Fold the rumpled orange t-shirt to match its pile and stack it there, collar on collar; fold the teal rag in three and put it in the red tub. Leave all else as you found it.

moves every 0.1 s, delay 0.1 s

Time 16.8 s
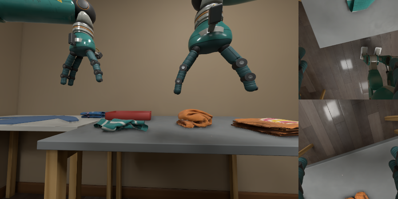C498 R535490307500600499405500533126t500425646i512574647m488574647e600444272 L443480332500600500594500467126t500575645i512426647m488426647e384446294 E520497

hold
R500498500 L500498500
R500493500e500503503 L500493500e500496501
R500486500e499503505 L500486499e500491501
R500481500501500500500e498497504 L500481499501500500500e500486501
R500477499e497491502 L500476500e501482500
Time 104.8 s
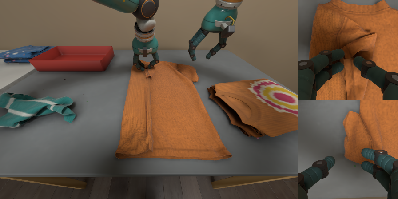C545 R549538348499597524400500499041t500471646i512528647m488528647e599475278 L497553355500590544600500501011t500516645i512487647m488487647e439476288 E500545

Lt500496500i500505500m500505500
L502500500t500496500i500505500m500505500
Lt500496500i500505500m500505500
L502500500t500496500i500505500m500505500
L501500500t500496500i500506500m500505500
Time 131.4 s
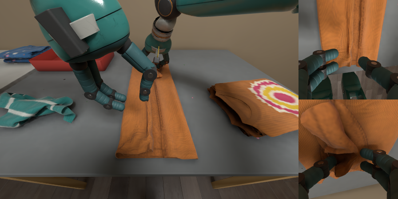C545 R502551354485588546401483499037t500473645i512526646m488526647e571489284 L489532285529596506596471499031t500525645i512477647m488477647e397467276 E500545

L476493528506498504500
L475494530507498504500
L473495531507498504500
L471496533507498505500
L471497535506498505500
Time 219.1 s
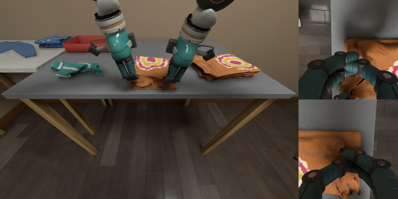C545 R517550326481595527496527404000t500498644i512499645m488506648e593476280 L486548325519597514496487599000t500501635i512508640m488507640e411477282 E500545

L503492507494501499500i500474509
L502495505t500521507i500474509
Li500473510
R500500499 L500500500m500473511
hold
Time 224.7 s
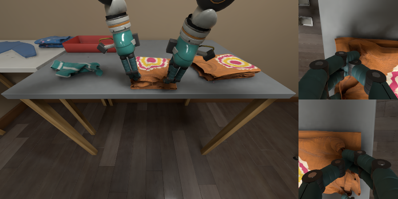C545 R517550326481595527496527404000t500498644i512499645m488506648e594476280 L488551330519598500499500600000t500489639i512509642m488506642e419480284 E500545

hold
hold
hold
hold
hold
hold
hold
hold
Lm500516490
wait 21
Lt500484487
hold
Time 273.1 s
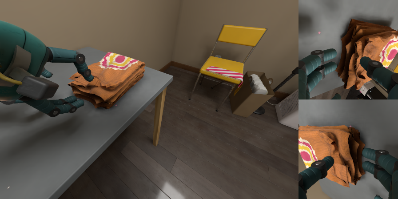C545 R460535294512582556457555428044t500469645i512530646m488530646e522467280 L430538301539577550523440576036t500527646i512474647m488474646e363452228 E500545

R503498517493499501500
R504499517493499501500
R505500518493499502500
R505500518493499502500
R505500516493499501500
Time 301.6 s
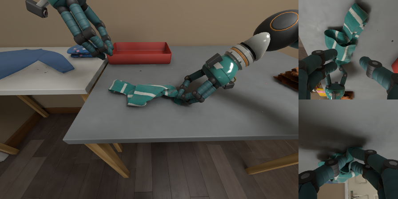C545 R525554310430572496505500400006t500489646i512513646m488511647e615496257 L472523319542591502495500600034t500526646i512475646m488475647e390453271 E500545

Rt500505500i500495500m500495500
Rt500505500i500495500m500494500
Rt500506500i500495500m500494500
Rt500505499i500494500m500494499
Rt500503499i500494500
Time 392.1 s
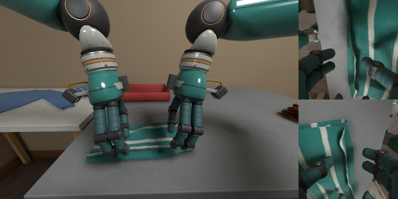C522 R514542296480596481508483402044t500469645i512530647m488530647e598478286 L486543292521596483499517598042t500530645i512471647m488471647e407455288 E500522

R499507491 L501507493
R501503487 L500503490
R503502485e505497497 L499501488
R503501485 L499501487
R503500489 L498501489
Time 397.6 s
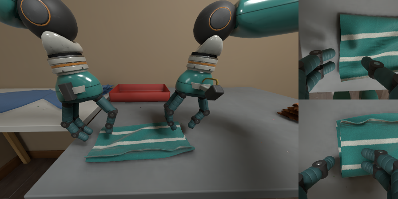C522 R523542309486599499402486488041t500471645i512528646m488528647e601474285 L466543301514599500599486506040t500529645i512472647m488472647e394453280 E500522

R500509499 L499509499
R501511499500500502500 L498510500
R500511500 L498511501
R500511500500500502500 L499511500500499500500e502503502
R500510500500500502500 L499510500
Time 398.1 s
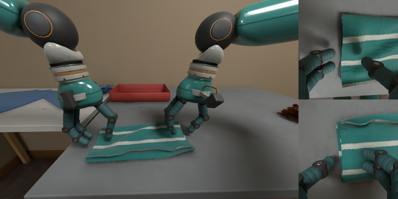C522 R523547308484599499402484488041t500471645i512528646m488528647e602476284 L466548301514599500599486506040t500529645i512472647m488472647e394456280 E500522

R501506500 L500505501501500500500
hold
Rt500500501 L500502500
hold
Rt500499501
R500502500500500501500t500499501
Li500499500
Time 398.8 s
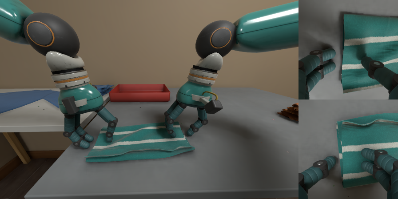C522 R523549309482598499402482488039t500472645i512528646m488528647e603478283 L465550301514599501599486507040t500529645i512472647m488472647e394456281 E500522

Lm500499500
Rt500503500i500496500m500495499 Lt500496500i500504500m500504500
R498503500t500504500m500494499 L501502500t500495500i500505500m500505500
R497503500t500505500i500495500 L503502500t500495500
R496503499t500504500i500496500m500495500 L504502500t500495500i500505500m500505500
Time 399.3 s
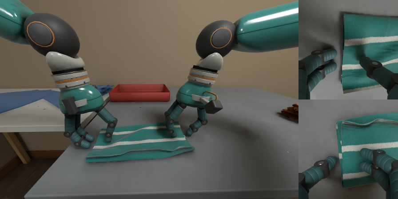C522 R523549309482598499402482488034t500474645i512525646m488524646e603478283 L466550301513599501599486507033t500526645i512476646m488475646e394456281 E500522

R496503499t500504500i500496500m500496500 L504502500t500495500i500504500m500504500
R496503499t500504500i500496500m500496500 L503502500t500495500i500504500m500504500
R497503499i500496500m500496500 L503502500t500495500i500504500m500504500
R497503499t500504500i500496500m500496500 L503502500t500495500i500504500m500504500
R496503499i500496500m500496500 L504502500t500495500i500504501m500504501
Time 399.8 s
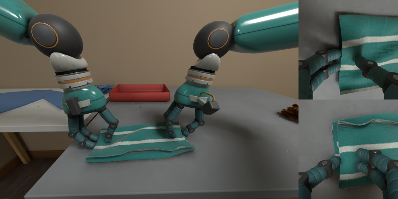C522 R521549308482598499402482488023t500479645i512520646m488518646e602478284 L467550301514599501599486507020t500519645i512481646m488481646e396457282 E500522

R496503500t500503501i500496500m500496500 L504502501t500495500i500504501m500503501
R497503500t500503501i500496500m500496500 L503502500t500495500i500504501m500504501
R497503500t500503501i500496500m500496500 L504502500t500495500i500505500m500504500
R496503499t500504500i500496500m500495500 L504502500t500495500i500505500m500505500
R496503499t500504500i500495500m500495500 L504502500t500495500i500505500m500505500
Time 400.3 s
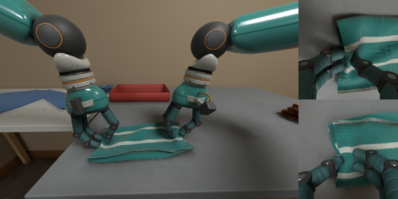C522 R520550308482598499402482488013t500484645i512515647m488513646e600479284 L469551302514599501599486507007t500511646i512487647m488486646e397457283 E500522

R496503499t500504500i500495500m500495500 L503502500t500495500i500505500
Rt500504501i500494500m500495500 Lt500495500i500505500m500505500
R499503500t500504501i500494500m500495500 Lt500494500i500505500m500505500
Rt500504501i500494500m500495500 Lt500494500i500506500m500506500
Rt500505500i500494500m500494500 Lt500499499i500507499m500506499
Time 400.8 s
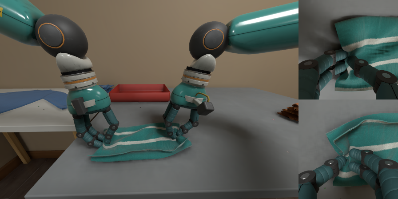C522 R519550308482598500402482488002t500489646i512509647m488507647e600479285 L470550302514599501599486507000t500506647i512491648m488490647e397457283 E500522

Rt500506499i500493499m500494499 Li500508499m500508499
Rt500503499i500495499m500496499 Lm500508499
Rt500515493i500488494m500488494 Li500506499m500508499
Rt500526485i500480489m500479489 Lt500491496i500507497m500506497
Rt500533478i500474484m500473484 Lt500478489i500516492m500515492
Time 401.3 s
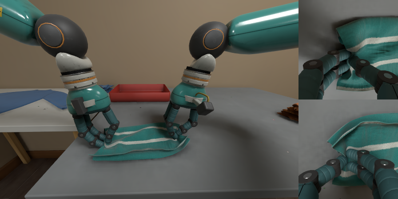C522 R518550308481598500402481488000t500491646i512503646m488504647e600479285 L470550302514599501599486507000t500509647i512496648m488495648e397457283 E500522

Lt500468480i500525485m500524486
Ri500485491m500473484 Lt500466477i500527483m500526484
L500502500
L500502500
hold
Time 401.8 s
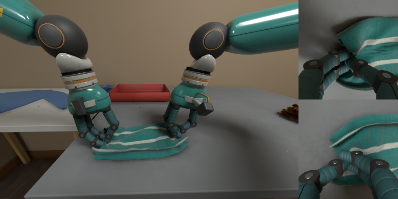C522 R518550308481598500403481488000t500495644i512493642m488504647e600479285 L470551302514599501599486507000t500505645i512497647m488496647e398457283 E500522

Ri500487491
R500502500t500520486i500495495m500482489
R500501500499500499500t500498497i500515502m500503497
R500499500t500478501i500533505m500522500
R500496500499500498500t500474502i500530505m500526500
R500494500500500497500t500472503i500527504m500525501
R499495500500500497500t500488501m500512500
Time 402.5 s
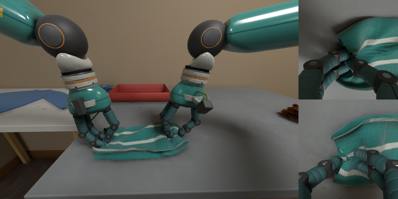C522 R518549308483599499402483488029t500476645i512520646m488524646e599479285 L470551302514599501599486507000t500505645i512497647m488496647e398457283 E500522

R499496500500500497500m500503500
R500495500500500497500t500501500i500503500
R499495501500500497500
R499495501500500497500
R499496500500500497500
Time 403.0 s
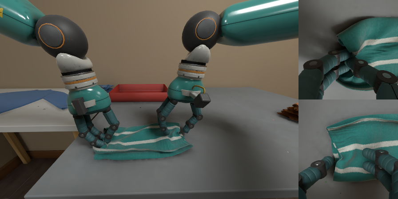C522 R518546308489599499401489488045t500468645i512530646m488530646e596476287 L470551302514599501599486507000t500505645i512497647m488496647e398457283 E500522

R499497500
R500499501500500499500
R500500501
hold
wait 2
R503503500
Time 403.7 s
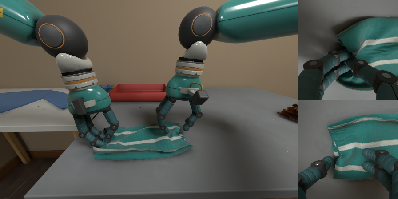C522 R518545308492600499401492488045t500468645i512530646m488530646e595475288 L470551302514599501599486507000t500505645i512497647m488496647e398457283 E500522

R506506501
R505508501
R502509501501500500500
R500510500
R500510500
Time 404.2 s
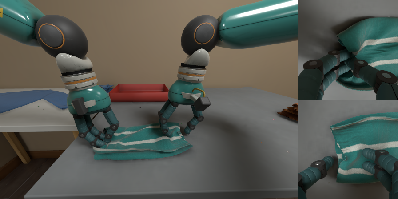C522 R520548309491600500401491488045t500468645i512530646m488530646e596477287 L470551302514599501599486507000t500505645i512497647m488496647e398457283 E500522

hold
R500504500
hold
R500503500t500500501
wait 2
R499504500t500504500i500496500m500496500
R498504500
R496504500i500496500m500495500
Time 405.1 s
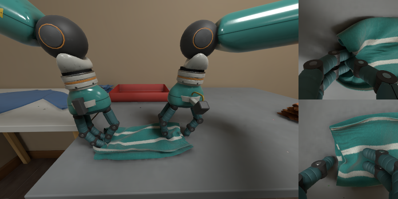C522 R520550309492600500401492488043t500469645i512529646m488530646e595478287 L470551302514599501599486507000t500505645i512497647m488496647e398457283 E500522

R495504500t500505500i500496500m500496500
R496504499i500496500m500496500
R496504499t500499500i500496500m500496500
R495504499t500499500i500496500m500496500
R495504499i500496500m500496500
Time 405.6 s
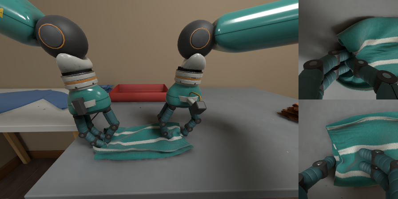C522 R518550309493600500401493488036t500469645i512522646m488523646e593478288 L470551302514599501599486507000t500505645i512497647m488496647e397457283 E500522

R496505499t500500501i500496500m500496500
R496505499t500500501i500496500m500496500
R496505499i500496500m500496500
R496505499t500501500i500496501m500496501
R495506499t500501499i500496500m500496500
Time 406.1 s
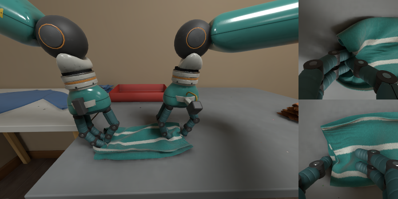C522 R517550308493600500401493488036t500465646i512517646m488518646e592478289 L470551302514599501599486507000t500505645i512497647m488496647e398457283 E500522

R495506499t500501499i500495500m500495500
R495506499t500501500i500495500m500494500
Rt500500501i500495500
R497505499i500495500m500495500
Rt500501500i500495500m500494500
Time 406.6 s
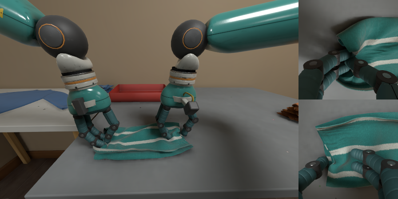C522 R515550308493600500401493488035t500459645i512511647m488511647e591479289 L470551302514599501599486507000t500505645i512497647m488496647e398457283 E500522

Rt500501500i500495500m500494500
Ri500495500m500494500
Rt500501500i500495500m500494500
Rt500501500i500495500
Rt500508500i500496498m500495497
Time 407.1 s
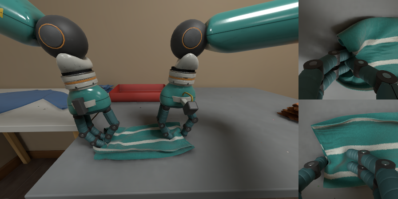C522 R515550308493600500401493488030t500457645i512504647m488504647e591479289 L470551302514599501599486507000t500505645i512497647m488496647e398457283 E500522

Rt500523497i500487493m500486492
Rt500536491i500480487m500478486
Rt500536489i500479487m500479487
Rt500526490i500483491m500485492
R500503500
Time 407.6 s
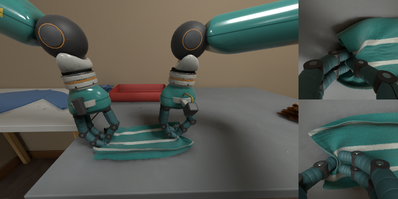C522 R515550308492600500401492488000t500475643i512493641m488491641e591479289 L470551302514599501599486507000t500505645i512497647m488496647e398457283 E500522

Rt500525490
Rm500486491
hold
R502503499i500485490
R503502500
R503501500
hold
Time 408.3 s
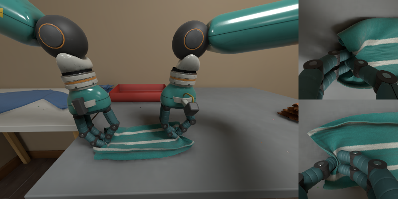C522 R515550308491600500401491488000t500475643i512492642m488491642e592479289 L470551302514599501599486507000t500505645i512497647m488496647e398457283 E500522

Rt500526489
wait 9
R502501500499500500500
R501500500 L500501500
R501499500 L500500500
R501497500 L500498500499500501500
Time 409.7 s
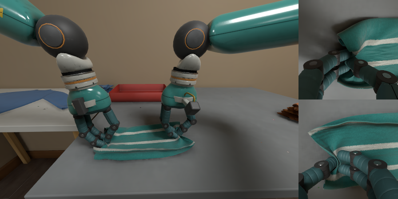C522 R515550308491600499401491488000t500475643i512492642m488491642e592479289 L470551302514599501599486507000t500505645i512497647m488496647e398457283 E500522

R501495500e500493501 L500496500
R500493500 L501493501
R500491499 L501491500
R500490499 L502489500
R500489499500501500500 L503489501500500501500
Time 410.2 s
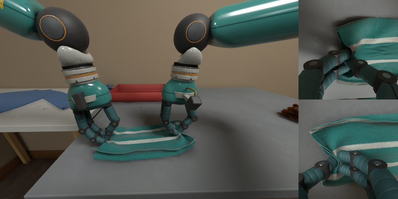C522 R516546308491600499401491488000t500476643i512492643m488491642e593476289 L470547302513599500599487507000t500505645i512497647m488496646e398455283 E500522

R499487499499501501500 L503488502500500502500
R498486498499501501500 L503486502500500502500
R498488499500501501500 L503488502
R498492499 L502491501500500501500
R499496499
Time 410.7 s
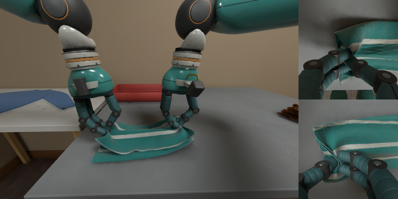C522 R515540307490599499401490490000t500476643i512492642m488491642e593473289 L472541303511599501599489507000t500505645i512497647m488496646e399452283 E500522

L501499500
hold
hold
R500505501 L498505499
R500510501 L497510498500500499500e499502500
R499515502500499499500 L495515498500500498500
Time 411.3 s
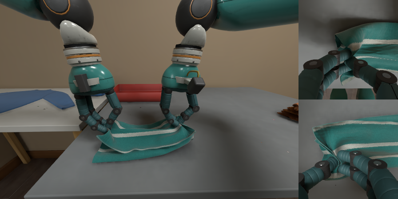C522 R515540307490599499401490490000t500476643i512492642m488491642e593473289 L472540303511599501599489507000t500505645i512497647m488496646e399452283 E500522

R499517502501498499500 L495516499500501498500
R500515502501499499500 L495515498
R500513501 L496512499500500499500
R500509501 L497509499
R500506500 L498506500
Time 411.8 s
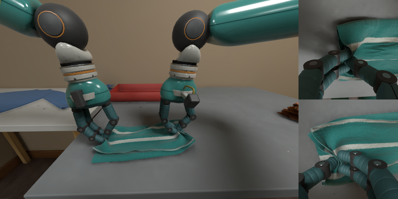C522 R514547308491600500401491489000t500476643i512492643m488491642e592477289 L470547302513599500599487507000t500505645i512497647m488496646e397455283 E500522

L499503500
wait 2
Lt500470480i500525485m500524486
Lt500482488i500513491m500512492
Lt500508498i500489498m500489499
Lt500527501i500473500m500473501
